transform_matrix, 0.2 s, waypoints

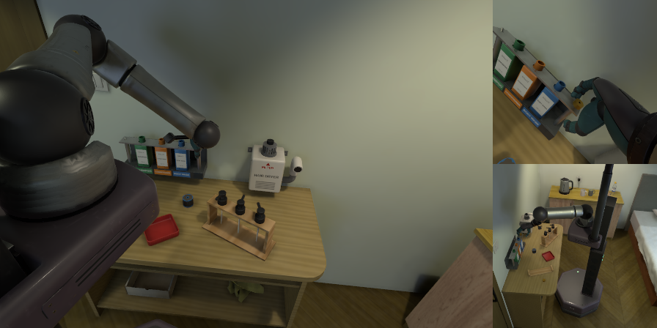R 578 96 193, 31 22 -93, 75 55 38, 54, tips 15 13 124, 24 80 125, 10 83 126, -10 40 66, -22 39 59. Base. Camera -127 -327 676, 79 25 -55, 35 -93 8
matrix: -0.588 0.747 0.309 0.578 0.809 0.545 0.220 0.096 -0.004 0.380 -0.925 0.193; gripper: 0.054; thumb: 0.015 0.013 0.124; index: 0.024 0.080 0.125; middle: 0.010 0.083 0.126; ring: -0.010 0.040 0.066; little: -0.022 0.039 0.059
base: 0.000 0.000 0.000

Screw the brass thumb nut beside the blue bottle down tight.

matrix: -0.575 0.759 0.305 0.587 0.818 0.534 0.215 0.089 0.000 0.373 -0.928 0.191; gripper: 0.059; index: 0.024 0.079 0.125; middle: 0.005 0.092 0.126; little: -0.022 0.039 0.060
base: 0.001 -0.001 -0.004
